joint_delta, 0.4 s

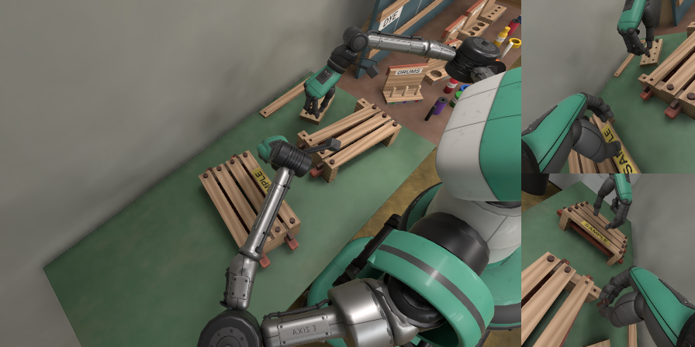R joints 92 52 -73 100 104 -70 -32, 514 -117 164, 1 -2 -100, 22 97 -2, 6, tips 15 36 124, 25 56 126, 6 58 125, -10 42 56, -22 42 51. L joints 96 64 -75 133 70 -69 45, 452 117 181, 3 -4 -100, -90 44 -5, 42, tips 15 -18 125, 24 -75 125, 6 -75 126, -10 -40 66, -21 -39 60. Torso joints 204. Base. Camera 157 421 828, 41 -32 -85, -69 -72 -6

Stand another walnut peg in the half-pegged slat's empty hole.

R501462462543489539515494t502511496i498493497m500494498r500502499l500500500 L503512505501513500487501t500500500i500500500m500501500r500500500l501500500 T498 B500500500
